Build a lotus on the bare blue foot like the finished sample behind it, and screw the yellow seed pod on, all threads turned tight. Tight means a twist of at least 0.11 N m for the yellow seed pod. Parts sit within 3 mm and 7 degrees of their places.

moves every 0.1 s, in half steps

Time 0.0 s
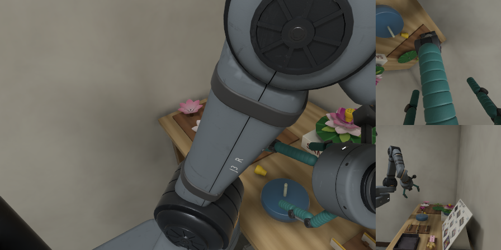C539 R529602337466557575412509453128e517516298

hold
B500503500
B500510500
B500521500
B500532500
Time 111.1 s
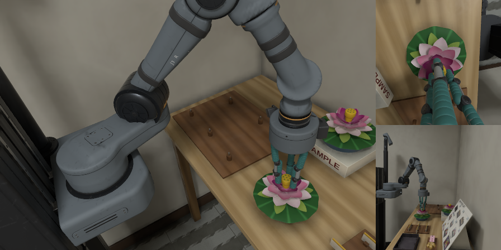C539 R542648366500600501449501414027e507528373

R500504504498606502500
R500504504500606502500
R500504504500606500500e492512508
R500504504500606500500
R500504504500606500500
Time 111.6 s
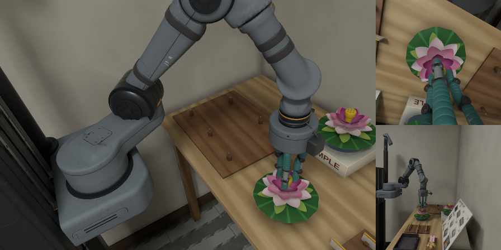C539 R542648366500600500400500505027e505530375

R502504504500608500500
R502504504500608500500
R502504504500606500500
R502504504500606500500
R502504504500606502500
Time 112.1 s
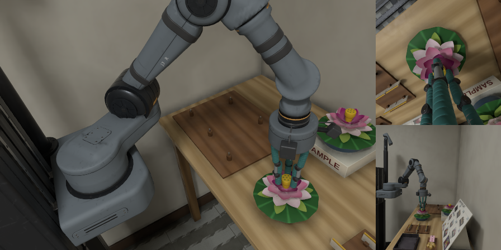C539 R542648366500600500449500586027e503531376

R502502504500608502500
R502502504500606500500
R502502504500600500500
R502502504500564502500
hold
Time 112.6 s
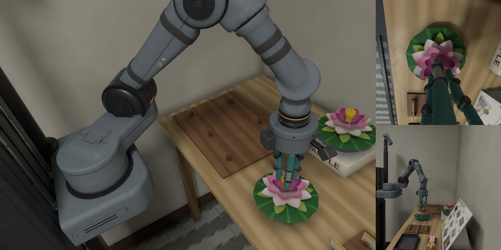C539 R542648366500600501524499597027e502532377

hold
hold
R500502504500500500510
R502502504500500500507
hold
R500500500
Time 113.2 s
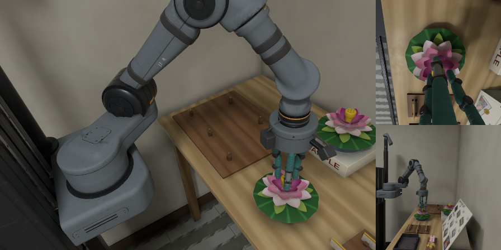C539 R542649367500600500524499597034e502532377

R500500500500476500500
R500498500500434500500
R500498500500406500500
R500498500500396500500
R500498498500394500500
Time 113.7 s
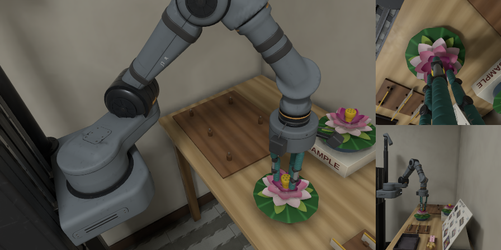C539 R542648367500600500464500593034e503531377

R498498500502394500500
R500498500502394500500
R500500500500394500500
R500500500500394500500
R500500500502394500500
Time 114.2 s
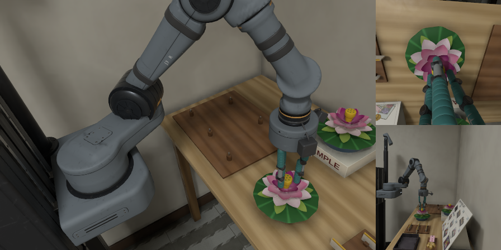C539 R542648367500600500402500521034e504529376

R500500500502394500500
R500500498502394498500e500498496
R500500500502396500500
R500500500500394500500
R500500500500394500500
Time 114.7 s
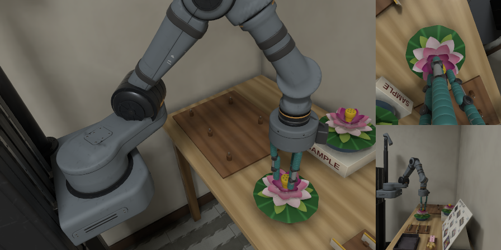C539 R542648367500600500428500430034e505528375

R500500500502394500500
R500500500502396500500
R500500500502396500500
R500500500500394500500
R500500500500394498500
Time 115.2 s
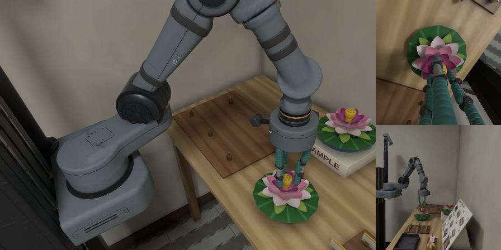C539 R542648367500600500518500402034e507527373

R498500500502394500500
R500500498502394500500
R500502498500394500500
R500500500500394500500
R500500500500396500500
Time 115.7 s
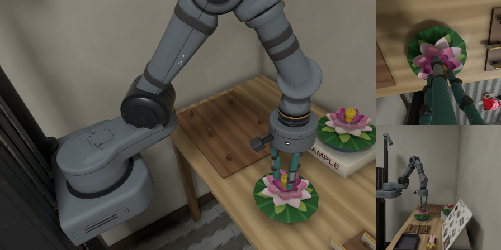C539 R542648367500600500592500461034e509525371

R500500500502396500500
R500500500502394500500
R500502500500394500500
R500502500500394500500
R500502500502394500500e502500496
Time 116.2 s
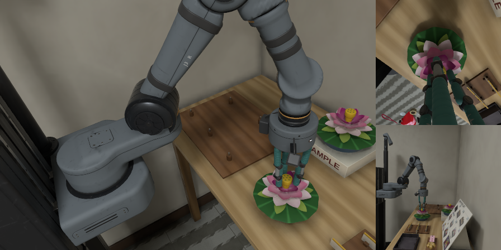C539 R542648367500600500583500556034e510524369

R500500500502420500500
R500500500500462500500
R500500500
hold
R500500500500500500500
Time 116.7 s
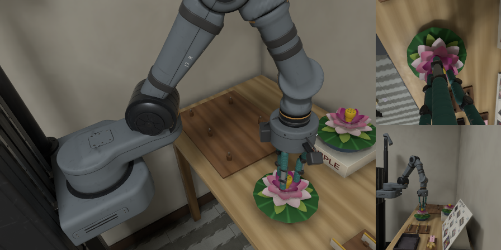C539 R542648366499600500557500582034e511525369

hold
hold
R500500500500500500466
hold
hold
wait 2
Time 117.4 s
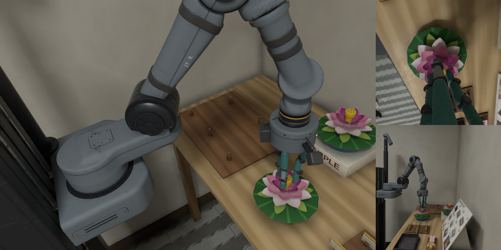C539 R542648366499600500557500582029e511525369

hold
hold
hold
R500500502500524500500
R500502502500566500500
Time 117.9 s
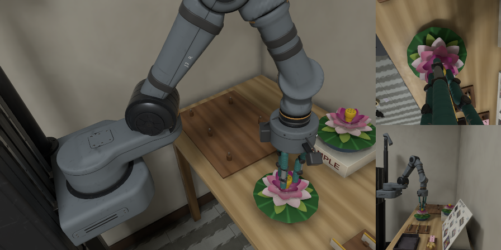C539 R542648366499600500559500581027e510525369

R500502502500596500500
R500504502500606500500
R500504502500606500500
R500506502500606500500
R500506502498606500500
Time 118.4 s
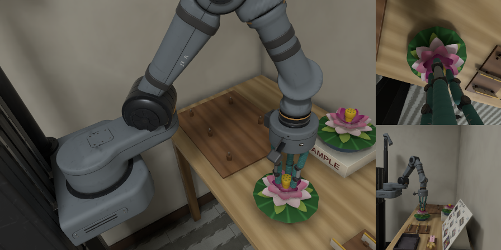C539 R542648366500600501600500496027e509526371

R500506502498606500500
R500506502500608500500
R500506502500608500500
R500506504500606500500
R500506504500606500500
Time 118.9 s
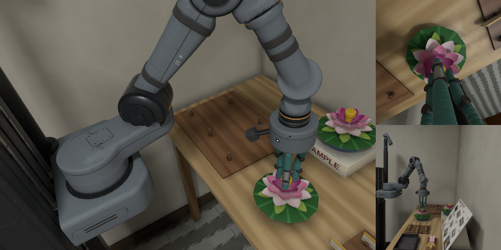C539 R542648366500600500552500415027e508527372

R500506504500608500500
R500506504500608500500
R500506504500608500500
R500506504500606500500
R500506504500606500500
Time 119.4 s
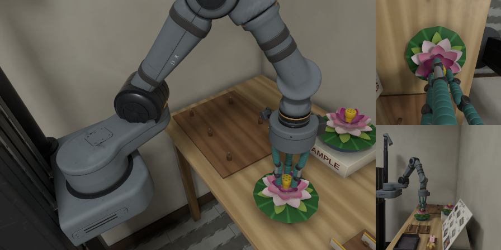C539 R542648366500600500457500410027e507528374

R500506504500606500500
R500506504500608500500
R500506504500608502500
R500506504500606502500
R500506504500606500500
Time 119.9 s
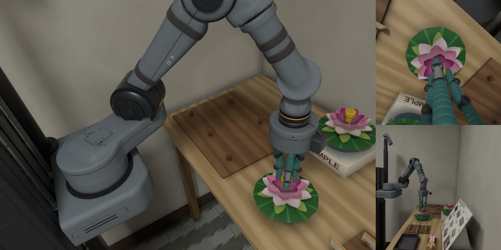C539 R542649366500600500401500486027e505529375

R500506504500606500500
R500506504500608500500
R500506504500608500500
R500506504500608502500
R500506504500608502500
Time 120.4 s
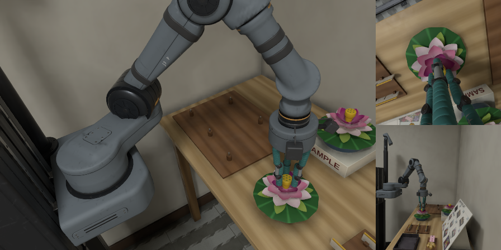C539 R542649366500600500434500575027e504531376

R500504504500606502500
R500504504500606502500e494512506
R500502504500606502500
R500502504500584502500
R502500504500542502500
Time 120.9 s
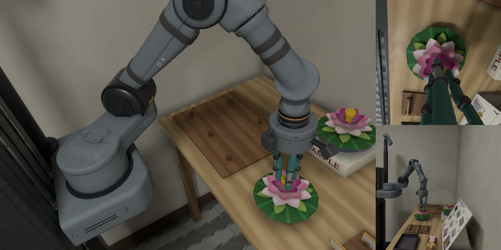C539 R542649366501600500519500598027e502532377

hold
hold
hold
R502502502500500500510
R502502502500500500507
